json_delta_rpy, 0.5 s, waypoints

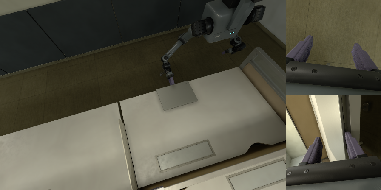R 194 -470 786, 93 1 -36, -36 -1 -93, 55. L -47 308 751, -52 0 -85, 0 100 0, 94. Base. Camera 864 -854 2000, -46 4 -89, 25 96 -9

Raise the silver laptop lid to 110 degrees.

{"right": {"position": {"x": 81.8, "y": 2.9, "z": 0.3}, "rotation": {"roll": 0.0, "pitch": -1.0, "yaw": 0.3}}, "left": {"position": {"x": 4.7, "y": 0.4, "z": -0.1}, "rotation": {"roll": 0.0, "pitch": -0.2, "yaw": 0.0}}, "base": {"forward": 0.3, "left": 0.0, "turn_left": 0.0}}
